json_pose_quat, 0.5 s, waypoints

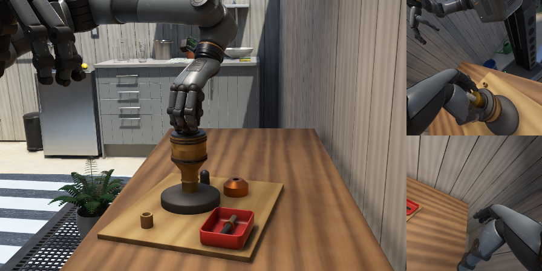R 506 11 352, 0 0 -100, 100 0 0, 96, tips 17 -13 122, 29 106 123, 6 107 125, -18 107 121. L 465 439 194, 0 1 -100, 7 100 1, 38, tips 17 -19 123, 26 -74 125, 6 -74 124, -15 -74 121. Base. Camera 915 -341 398, -46 85 -25, 89 46 -2
{"right": {"position": [0.506, 0.011, 0.352], "rotation": [0.000, -0.707, -0.707, 0.000], "gripper": 0.096, "thumb": [0.017, -0.013, 0.122], "index": [0.029, 0.106, 0.123], "middle": [0.006, 0.107, 0.125], "ring": [-0.018, 0.107, 0.121]}, "left": {"position": [0.465, 0.439, 0.194], "rotation": [0.002, -0.035, -0.999, -0.005], "gripper": 0.038, "thumb": [0.017, -0.019, 0.123], "index": [0.026, -0.074, 0.125], "middle": [0.006, -0.074, 0.124], "ring": [-0.015, -0.074, 0.121]}, "base": [0.000, 0.000, 0.000]}

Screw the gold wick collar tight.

{"right": {"position": [0.506, 0.010, 0.352], "rotation": [-0.001, -0.707, -0.707, -0.001]}, "left": {"position": [0.464, 0.439, 0.196], "rotation": [-0.001, 0.477, -0.879, -0.001], "middle": [0.006, -0.073, 0.124], "ring": [-0.015, -0.075, 0.121]}}
